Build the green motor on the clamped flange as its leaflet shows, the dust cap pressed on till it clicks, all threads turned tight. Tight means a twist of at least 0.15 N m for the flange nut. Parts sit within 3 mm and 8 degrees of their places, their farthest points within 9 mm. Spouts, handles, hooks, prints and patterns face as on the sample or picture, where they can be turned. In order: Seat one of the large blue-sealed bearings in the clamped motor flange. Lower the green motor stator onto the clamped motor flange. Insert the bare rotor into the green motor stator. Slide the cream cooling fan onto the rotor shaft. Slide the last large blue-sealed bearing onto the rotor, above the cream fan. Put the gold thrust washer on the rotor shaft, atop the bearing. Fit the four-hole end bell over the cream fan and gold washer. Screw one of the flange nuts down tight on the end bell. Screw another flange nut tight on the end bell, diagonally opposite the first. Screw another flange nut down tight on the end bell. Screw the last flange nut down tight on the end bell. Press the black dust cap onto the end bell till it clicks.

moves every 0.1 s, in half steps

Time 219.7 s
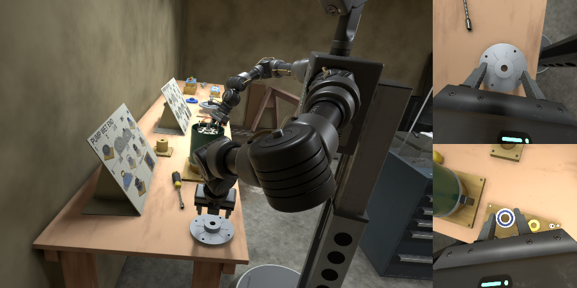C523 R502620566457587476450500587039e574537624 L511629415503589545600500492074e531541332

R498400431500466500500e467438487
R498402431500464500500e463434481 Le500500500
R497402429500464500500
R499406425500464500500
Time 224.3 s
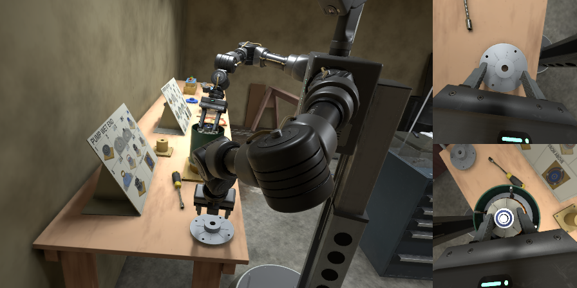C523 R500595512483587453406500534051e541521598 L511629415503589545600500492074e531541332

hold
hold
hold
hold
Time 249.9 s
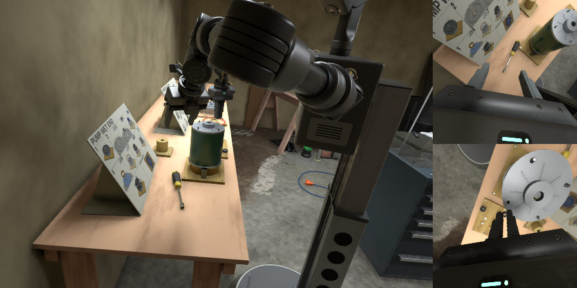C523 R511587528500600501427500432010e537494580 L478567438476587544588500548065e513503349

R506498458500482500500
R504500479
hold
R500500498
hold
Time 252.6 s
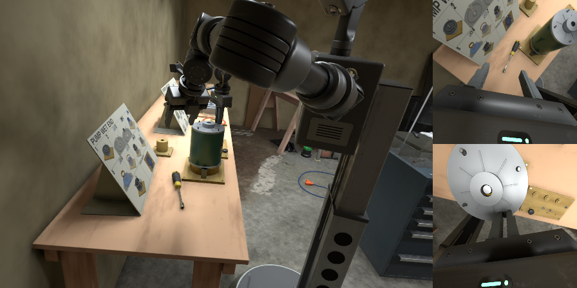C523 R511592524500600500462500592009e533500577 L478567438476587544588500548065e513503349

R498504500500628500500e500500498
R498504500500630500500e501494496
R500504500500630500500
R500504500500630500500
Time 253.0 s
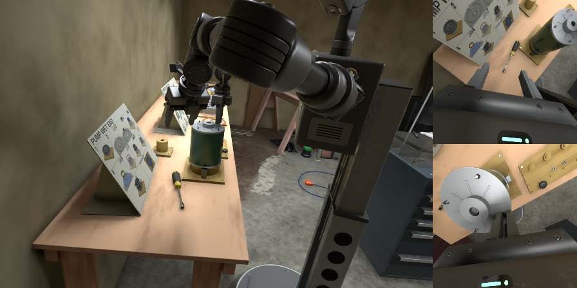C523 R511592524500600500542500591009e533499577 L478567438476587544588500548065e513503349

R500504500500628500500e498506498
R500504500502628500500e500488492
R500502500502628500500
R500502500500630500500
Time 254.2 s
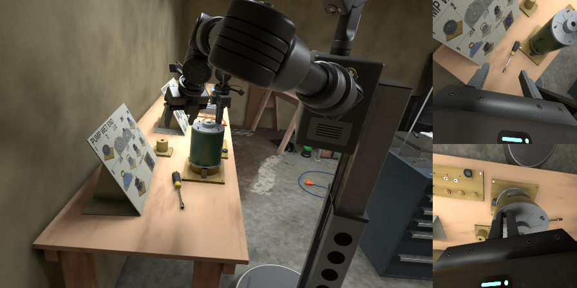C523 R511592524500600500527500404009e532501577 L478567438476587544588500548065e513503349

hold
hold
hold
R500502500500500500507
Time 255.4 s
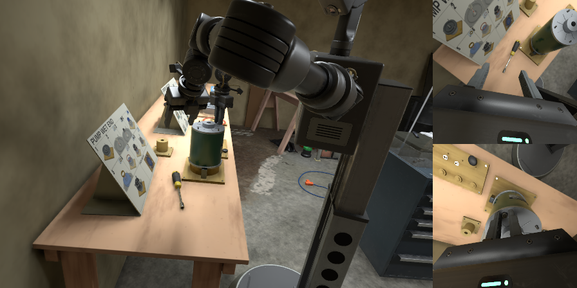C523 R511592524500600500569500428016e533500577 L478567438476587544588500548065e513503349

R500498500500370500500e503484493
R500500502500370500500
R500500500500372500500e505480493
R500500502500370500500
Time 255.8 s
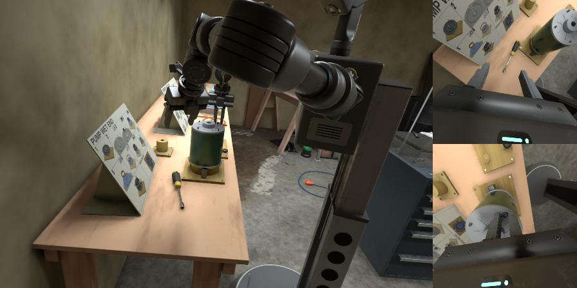C523 R511592524500600500600500492016e533497576 L478567438476587544588500548065e513503349

R500498500500370500500
R500500500500370500500e503484493
R500500500500372500500
R500500500500370500500
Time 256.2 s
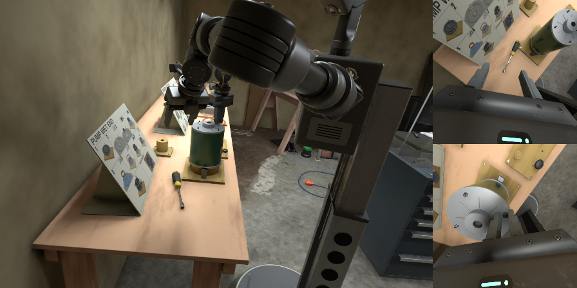C523 R511592524500600500565500576016e534494574 L478567438476587544588500548065e513503349

R502500500500370500500e504482491
R500500500500368500500
R500500500500370500500
R500498500500372500500e504482491
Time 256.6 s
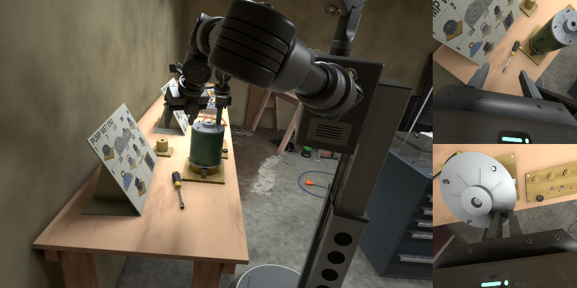C523 R511592524500600500487500599016e534491572 L478567438476587544588500548065e513503349

R500500500500370500500
R500500502500370500500
R502500500500370498500e504484489
R500498500500370498500
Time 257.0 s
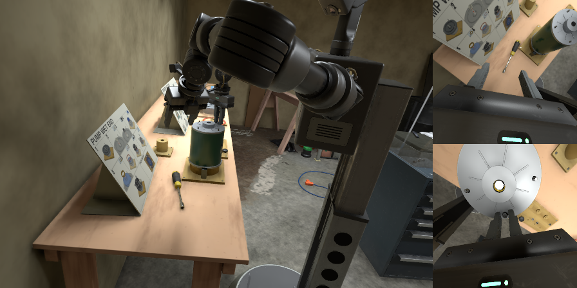C523 R511592524500600500424500565016e535488570 L478567438476587544588500548065e513503349

R500500500498370500500
R500500500498372500500e506482489
R500500502498372500500
R500498500500370500500
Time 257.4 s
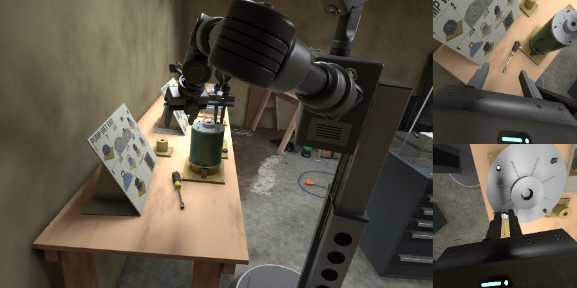C523 R511592524500600500403500477016e536485568 L478567438476587544588500548065e513503349

R500500500500370500500
R502500500500370500500e505482483
R500500500500370500500
R500498500500378500500
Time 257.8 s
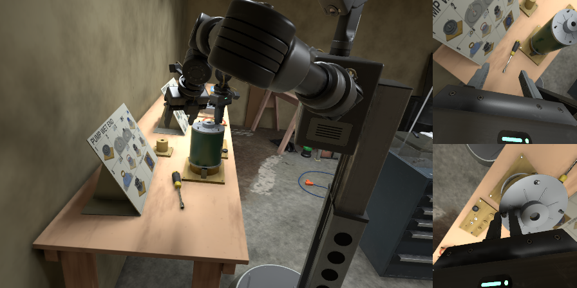C523 R511592524500600500452500412016e537482565 L478567438476587544588500548065e513503349

R502500500500416500500
hold
hold
R500500502500500500491
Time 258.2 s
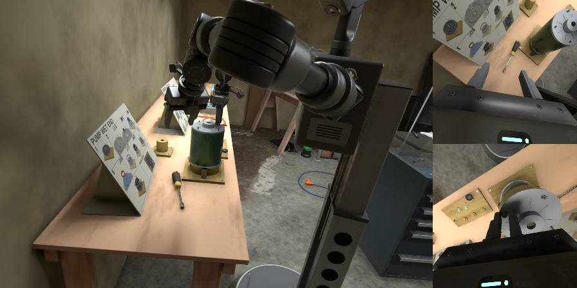C523 R511592524500600500477500403016e537481564 L478567438476587544588500548065e513503349

hold
hold
hold
R498500500500508500500
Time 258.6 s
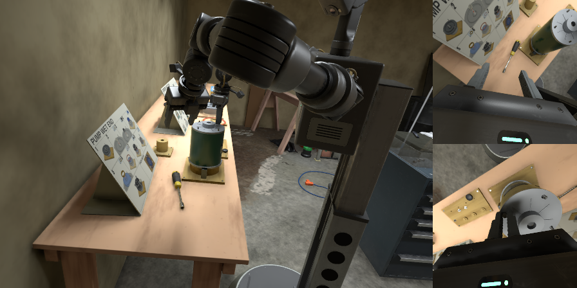C523 R511592524500600500477500403011e537481564 L478567438476587544588500548065e513503349

R498502500500546500496
R498502500500590500500e497508507
R498502500500622500500
R498502500500630500500
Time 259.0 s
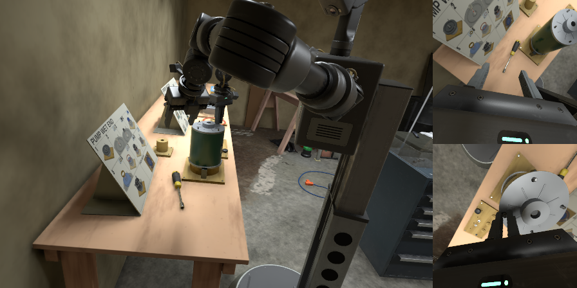C523 R511592524500600500436500423011e537482565 L478567438476587544588500548065e513503349

R498502500500630500500
R500502500500628500500e495516513
R500502500500630500500
R500502500500630500500
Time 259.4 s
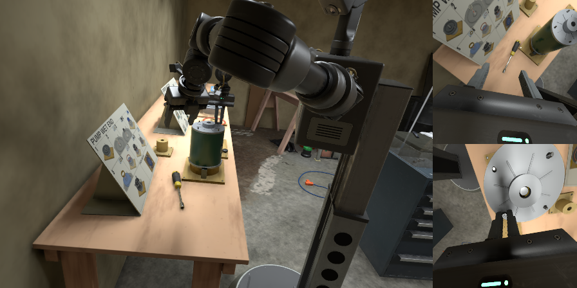C523 R511592524500600500400500507011e536485568 L478567438476587544588500548065e513503349

R500502500500630500500
R500502500500630500500e496516511
R500502500500630500500
R500502500500630500500
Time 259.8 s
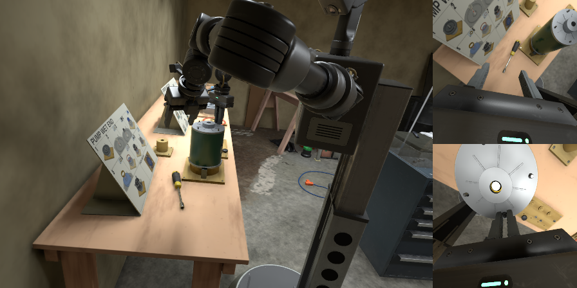C523 R511592524500600500431500572011e535488571 L478567438476587544588500548065e513503349

R500502500500630500500
R500502500500630500500e495516507
R500502500500630500500
R500502500500630500500
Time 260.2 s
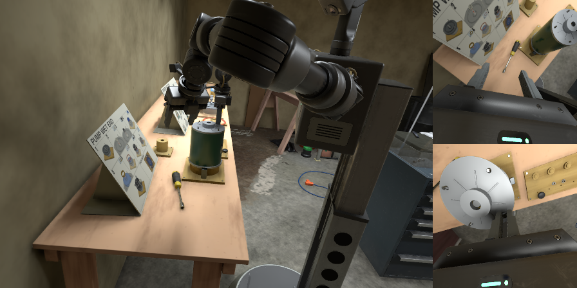C523 R511592524500600500518500598011e534491573 L478567438476587544588500548065e513503349

R502502500500630500500e496518509
R502502500500630498500
R502502500500630498500
R500502500500630500500e497514507
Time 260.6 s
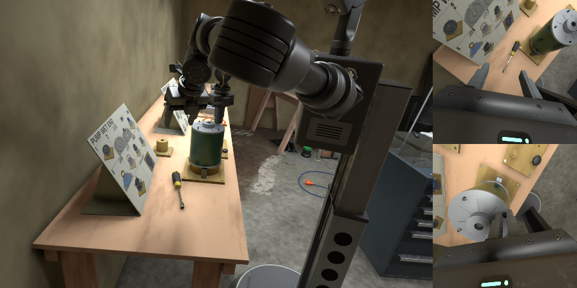C523 R511592524500600500585500553011e534495575 L478567438476587544588500548065e513503349

R500502498500628500500
R500502498500630500500
R500502498500630500500
R500502498500630500500e495518507
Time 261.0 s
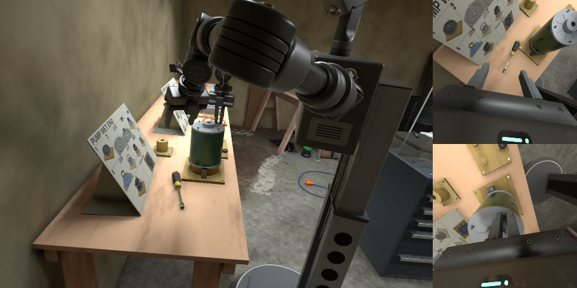C523 R511592524500600500598500483011e533498576 L478567438476587544588500548065e513503349

R500502498500630500500
R500502498500630500500e497512505
R500502498500630500500
R500502498500622500500
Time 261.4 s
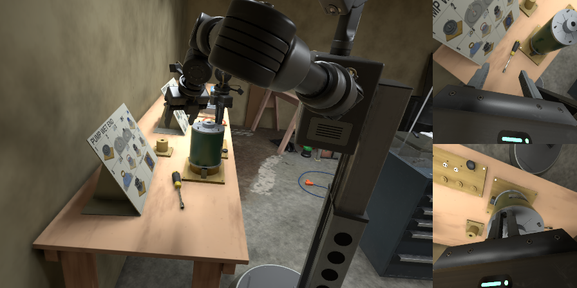C523 R511592524500600500544500410011e533500577 L478567438476587544588500548065e513503349

R500502500500584500500
hold
hold
hold
hold
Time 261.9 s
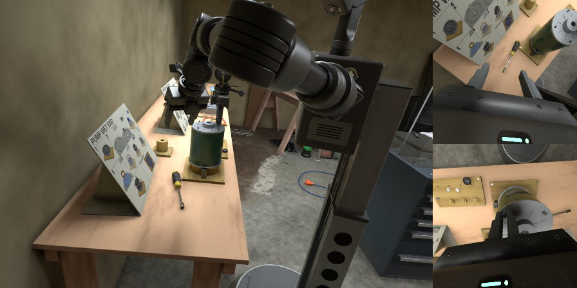C523 R511592524500600500518500402011e532502578 L478567438476587544588500548065e513503349

R498502500500500500510
R498502500500500500506
hold
hold
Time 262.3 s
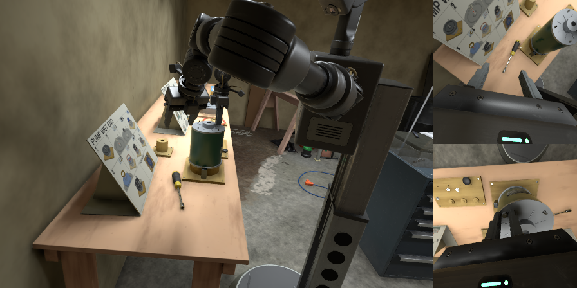C523 R511592524500600500518500402017e532502577 L478567438476587544588500548065e513503349

R502498500500474500500
R502498500500430500500e503486495
R502498500500390500500
R500500500500374500500
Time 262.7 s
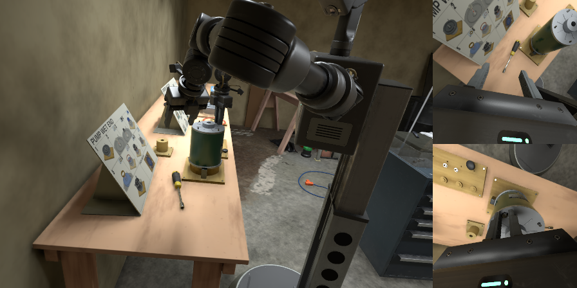C523 R511592524500600500561500421017e533501577 L478567438476587544588500548065e513503349

R500500498498370500500e503484495
R500500500498372500500
R500500502500370500500
R502500502500370500500e502484491
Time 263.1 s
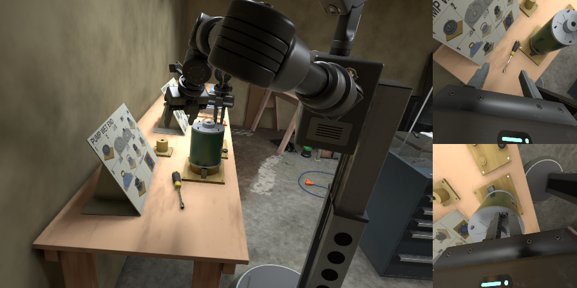C523 R511592524500600500600500492017e533498576 L478567438476587544588500548065e513503349

R500500500500370500500
R500498498500370500500
R500500500500370500500e504482491
R500500500498372500500
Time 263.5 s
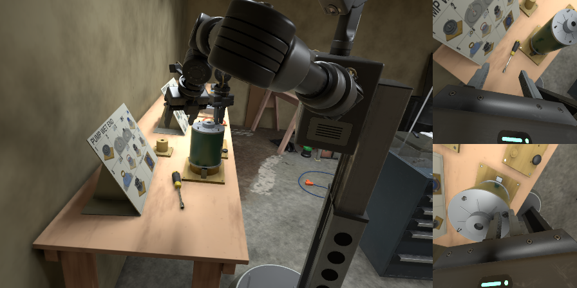C523 R511592524500600500572500569017e533495574 L478567438476587544588500548065e513503349

R500500502500370500500
R500500500500370500500
R500500500500370500500e504480489
R500500500498370500500
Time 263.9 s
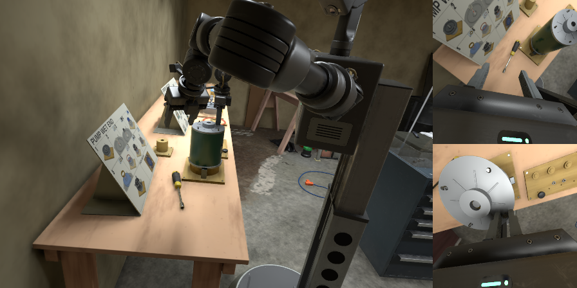C523 R511592524500600500497500600017e534492573 L478567438476587544588500548065e513503349

R500498500498372500500
R502498500500372500500e504482491
R500498500500370500500
R500500502500370500500
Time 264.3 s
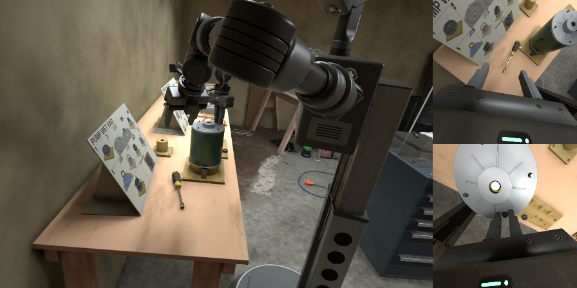C523 R511592524500600500424500565017e535489571 L478567438476587544588500548065e513503349

R500500500498370500500e506482489
R500500500500370500500
R500500500500370500500
R502500500500370500500
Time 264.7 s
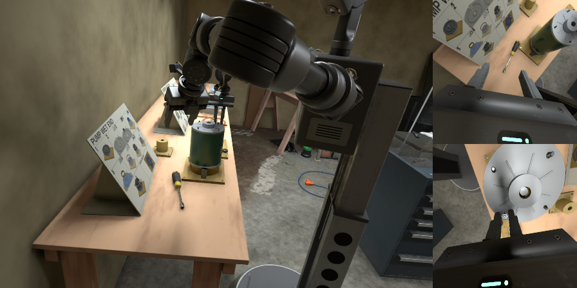C523 R511592524500600500401500487017e536485568 L478567438476587544588500548065e513503349

R500500502498372500500e506484489
R500500500498370500500
R500500500500370500500
R500498500500370500500
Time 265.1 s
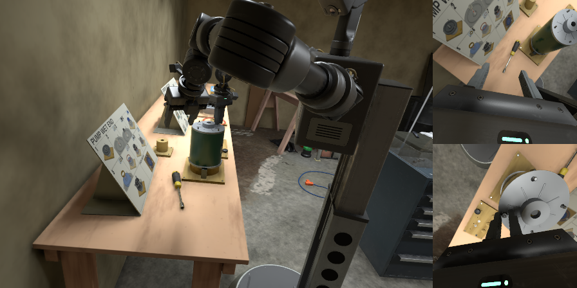C523 R511592524500600500443500418017e536483566 L478567438476587544588500548065e513503349

R500498500500396500500
R500500500500440500500
hold
hold
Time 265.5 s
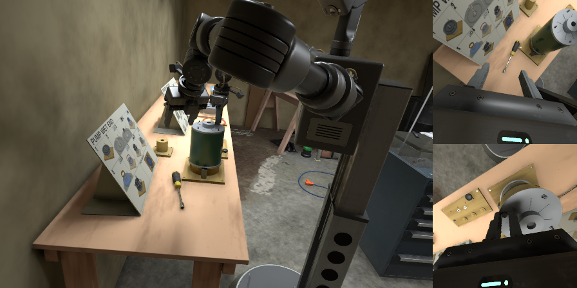C523 R511592524500600500477500403017e537481565 L478567438476587544588500548065e513503349

R502500502500500500491
hold
hold
R500500500
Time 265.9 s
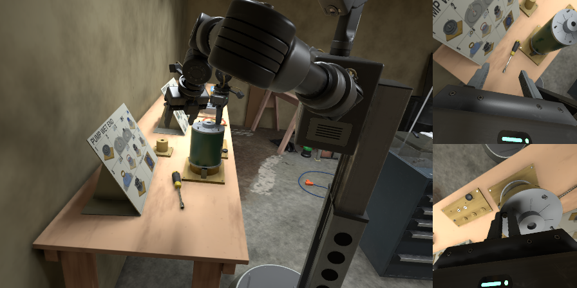C523 R511592524500600500477500403013e537481565 L478567438476587544588500548065e513503349

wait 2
R500500500500526500500e499498496
R500500500500570500500
R500500500500608500500
R500500500500626500500
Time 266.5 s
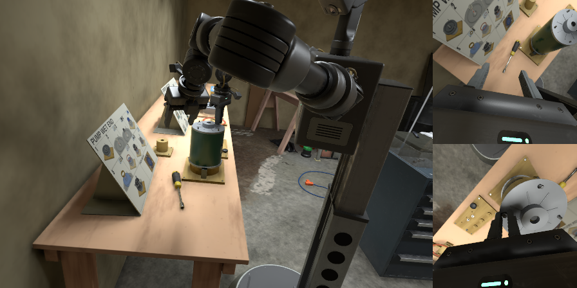C523 R511592524500600500444500417012e536482565 L478567438476587544588500548065e513503349

R500500500500630500500e497516513
R500500500500630500500
R500500500500630500500
R500500500500628500500
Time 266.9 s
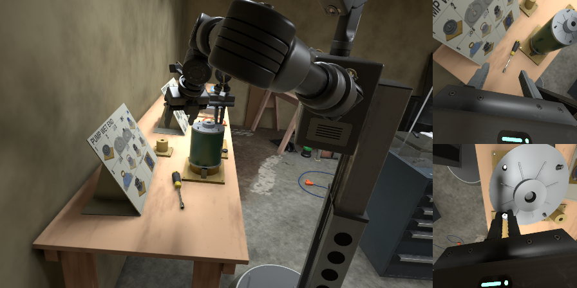C523 R511592524500600500401500487012e536485568 L478567438476587544588500548065e513503349

R500500500500628500500e496514511
R500500500500630500500
R500500500500630500500
R500500500500630500500e496516511
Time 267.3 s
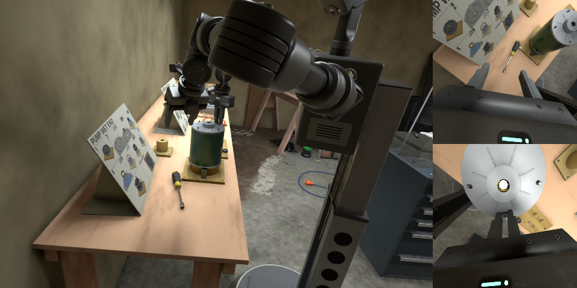C523 R511592524500600500417500556012e535489571 L478567438476587544588500548065e513503349

R500500500500630500500
R500500500500630500500
R500500500500632500500e496516509
R500500500500630500500
